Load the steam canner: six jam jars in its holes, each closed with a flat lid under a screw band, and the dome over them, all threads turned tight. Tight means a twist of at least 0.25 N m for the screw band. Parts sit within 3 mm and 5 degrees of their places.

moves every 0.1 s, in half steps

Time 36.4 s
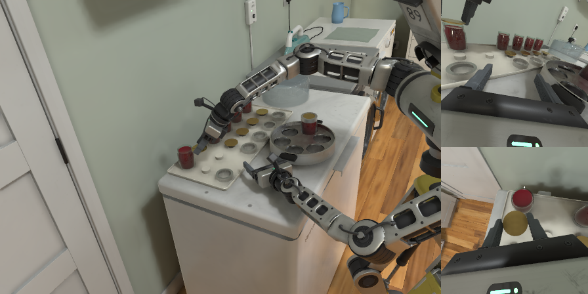C532 R464666514439579508514501599051e561607541 L514680509461509592592500539089e569664396

hold
hold
R473502517
R446504532
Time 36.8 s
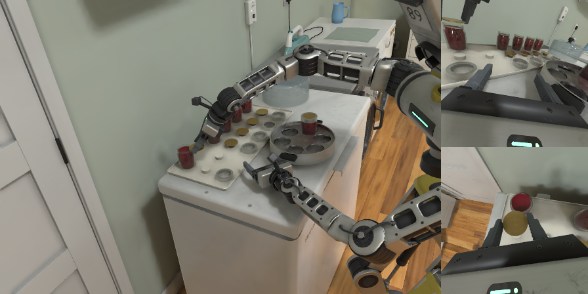C532 R460667517439579508514500599051e560608539 L514680509461509592592500539089e569664396

R435508537
R440506534
R464508521
R487510507
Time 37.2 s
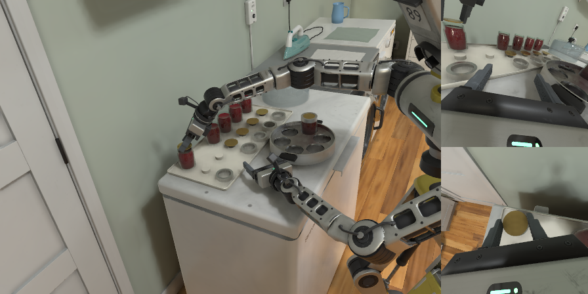C532 R450669523439579508514501599051e554614530 L514680509461509592592500539089e569664396

R499508502
R500506500500500500519
hold
hold
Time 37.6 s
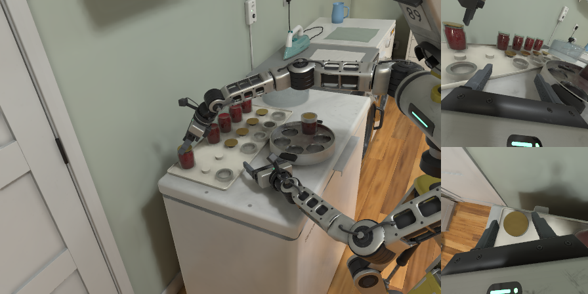C532 R450670523439579508514501599070e554615529 L514680509461509592592500539089e569664396

hold
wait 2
R506528499
R512552497
R510544499
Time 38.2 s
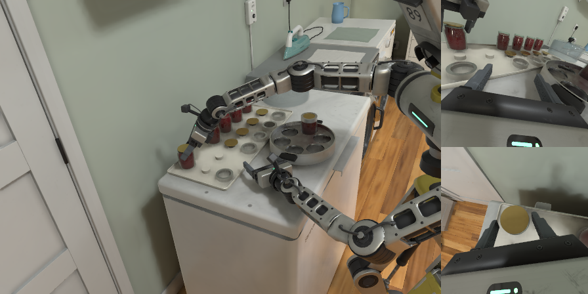C532 R451677522439579508514500599070e554617530 L514680509461509592592500539089e569664396

R502518501500500500478
hold
R500500500
hold
R500496500
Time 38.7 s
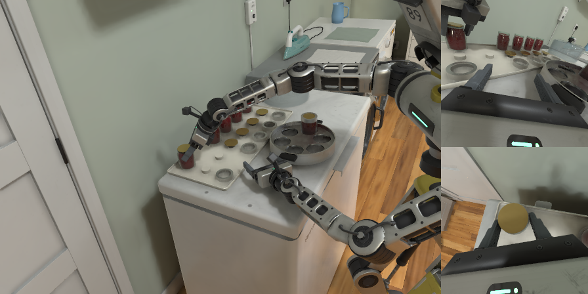C532 R452677523439579508514500599060e554618530 L514680509461509592592500539089e569664396

R502478500
R508454498500498500500
R533434492500494502500
R564428482500490502500
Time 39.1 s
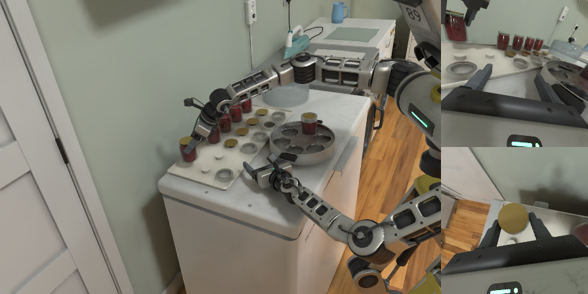C532 R457667521439579507511500599060e557612535 L514680509461509592592500539089e569664396

R589432476500488500500e559440578
R604438472500486498500e566448574
R616446469500486498500
R622452467500486500500
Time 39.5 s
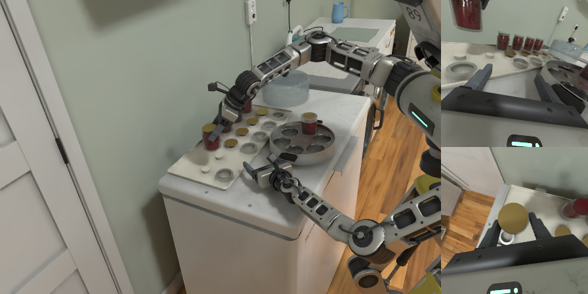C532 R480655515439579500501500600060e571602552 L514680509461509592592500539089e569664396

R625464464500486500500
R625478464500486500500
R614502469500488500500e562508540
R598528473500488500500e549514529
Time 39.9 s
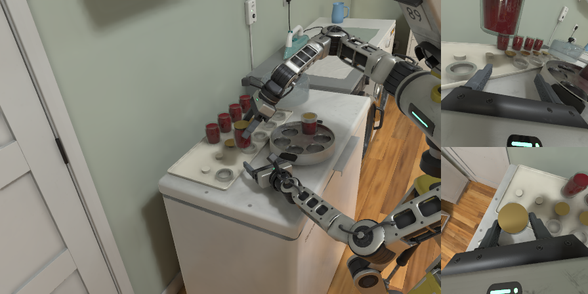C532 R506652508438578495491500600060e587602563 L514680509461509592592500539089e569664396

R575564479500488498500e532526521
R552592485500488498500e516536513
R531598490500488498500e503532505
R515586494500490500500e496526501
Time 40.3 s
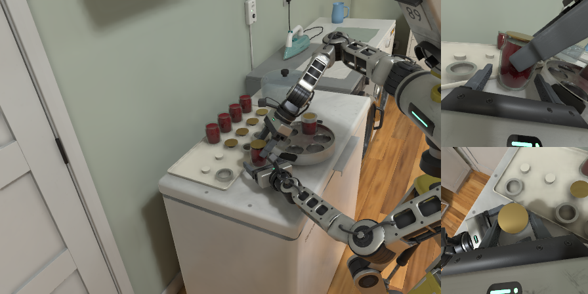C532 R516671505440579489482500598060e591608567 L514680509461509592592500539089e569664396

R505560497e494520500
R502536500500498500500e493510498
R502516500
R500506500500500500510 L500500500500500500460
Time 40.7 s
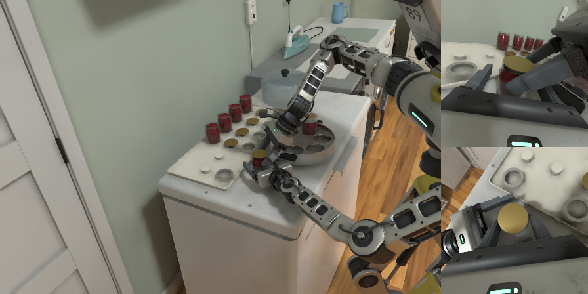C532 R516679505440579488481500598060e589611566 L514680509461509592592500539086e569664396

L500500500500500500460
L500500500500500500476
hold
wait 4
R500476500
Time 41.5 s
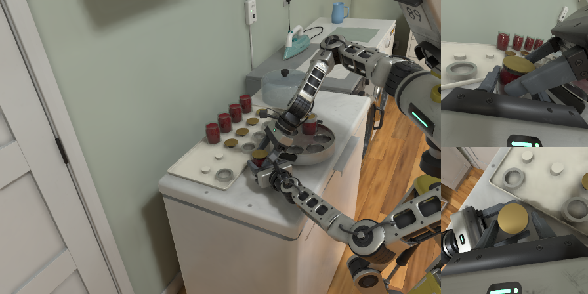C532 R516678505440579488481500598070e589611566 L514680509461509592592500539058e569664396

R500452500500496498500
R493450496502474491500
R482458492506450484500
R473464490508438483504
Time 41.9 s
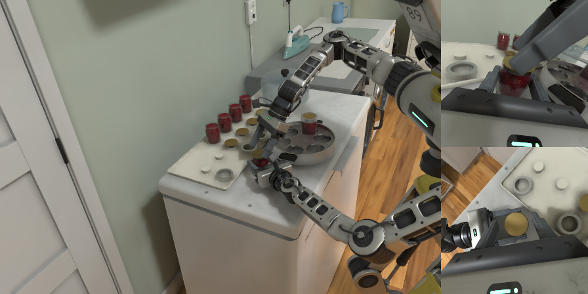C532 R513668504451584477457500590070e591607566 L514680509461509592592500539058e569664396

R467472490510434483500
R462480489514432482500
R456486488516424483500e429506456
R450492490521414484500e412518438
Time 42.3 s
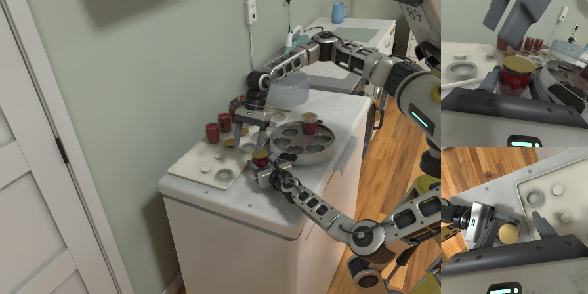C532 R504664502478592467416500554074e579605559 L514680509461509592592500539058e569664396

R445506493526406487500e402510415
R439518495529402493500e404504396
R442534498531400498500
R453552504530400505500
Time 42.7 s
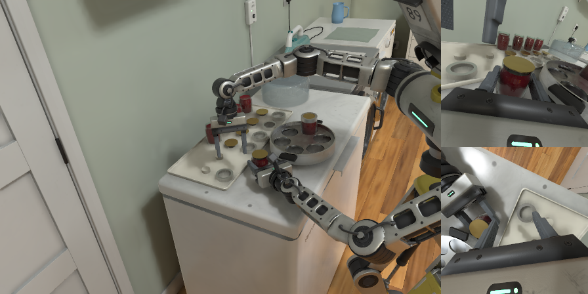C532 R492669500504598481402500483074e559608538 L514680509461509592592500539058e569664396

R465562507530404511500
R478564510529412515500
R488556509520432514500
R493542506510466508500
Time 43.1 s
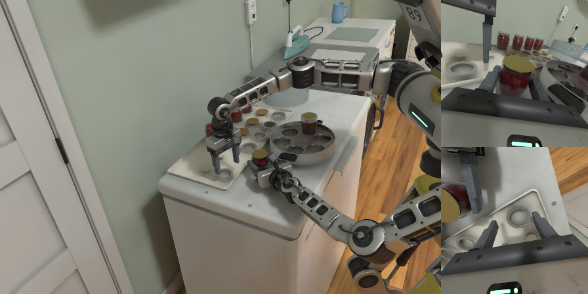C532 R488682502501600499427500432074e553613528 L514680509461509592592500539058e569664396

R497524503
R498510500
hold
R500500502
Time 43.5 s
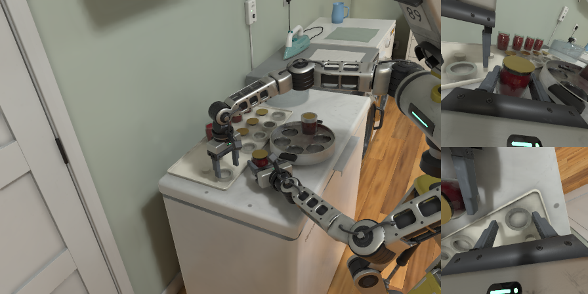C532 R488684502500600500427500431074e553615528 L514680509461509592592500539058e569664396

hold
hold
R490506501
R480512503
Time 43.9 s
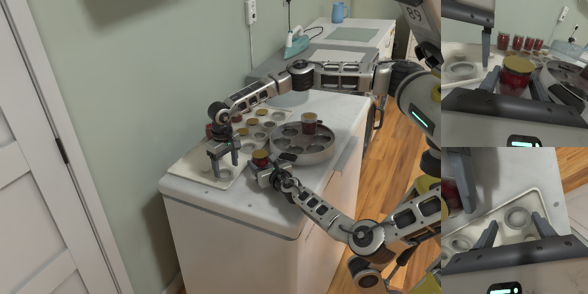C532 R486685502500600500427500431074e553615527 L514680509461509592592500539058e569664396

R486522501
R496528501
R500522500
R500508500500500500474
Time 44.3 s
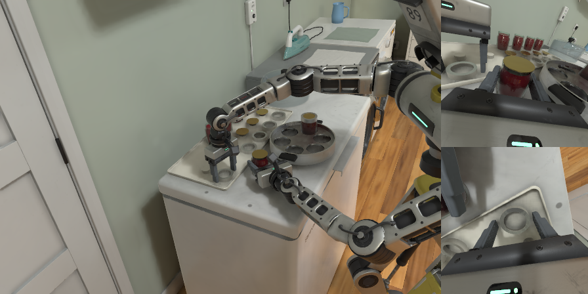C532 R485689502500600500427500431074e552618524 L514680509461509592592500539058e569664396

hold
R500500500
hold
R500496500500498500500
R500478500500494500500
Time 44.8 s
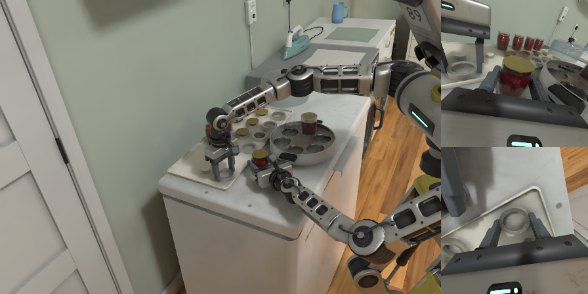C532 R485689502500600500428500431058e552618524 L514680509461509592592500539058e569664396

R502454500500484500500
R515424500500454500500
R530406503500426500500
R553412505500416500500e534442560
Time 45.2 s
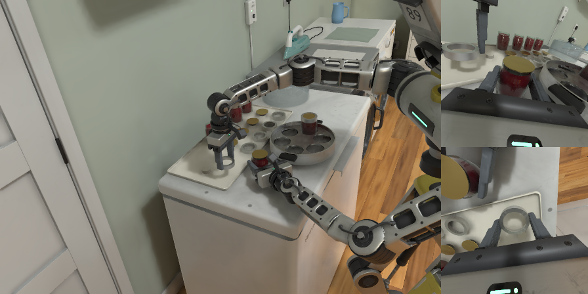C532 R488674502499600500454500411058e555610530 L514680509461509592592500539058e569664396

R576432506500414498500
R598462510500412498500
R606488510500412498500
R589510509500426498500
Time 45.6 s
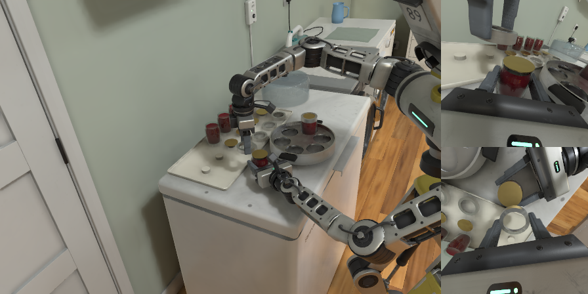C532 R508664504499600500518500402058e566604547 L514680509461509592592500539058e569664396

R561524505501446498500
R531520500501470498500
R510508499500490498500
hold
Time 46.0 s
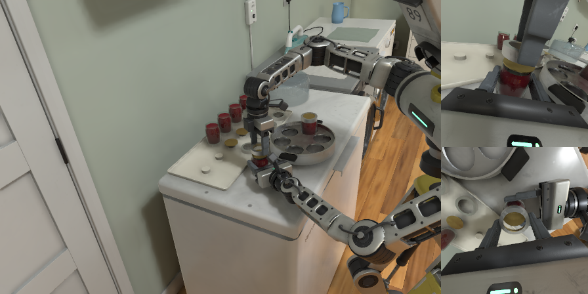C532 R516668505500600500543500410058e570605552 L514680509461509592592500539058e569664396

hold
R498510500
R498518500
R500524500
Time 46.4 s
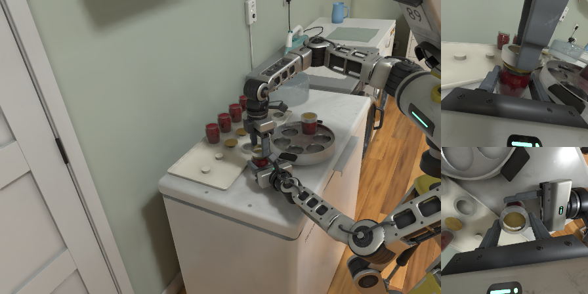C532 R516670505500600500543500410058e570606552 L514680509461509592592500539058e569664396

R500524500500508500500
R500516500500550500500
R500506500500594500500e500492498
R500502500500614500500
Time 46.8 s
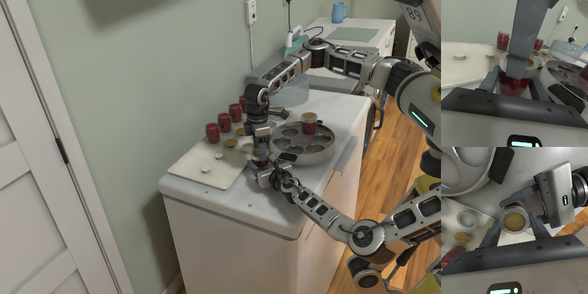C532 R516673505500600500508500400058e570606551 L514680509461509592592500539058e569664396

R500502500500618500500
R500502500500620500500
R500502500500618500500
R500502502500618500500e500492498
